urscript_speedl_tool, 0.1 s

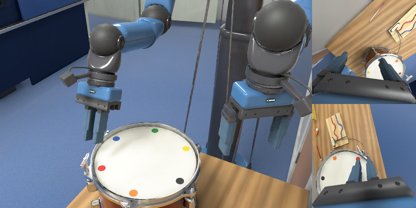R -149 451 525, -17 88 -44, -86 9 51, 18. L 177 376 418, -4 100 -7, -97 -6 -22, 94. Camera 709, 0 56 83, 100 1 0

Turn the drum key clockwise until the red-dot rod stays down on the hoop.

speedl(in_tool([0.013, -0.004, 0.079, 0.01, -0.07, -0.08]), a=5) # right
rq_move(206) # right
speedl(in_tool([0.000, 0.000, 0.000, 0.00, 0.00, 0.00]), a=5) # left
rq_move(0) # left
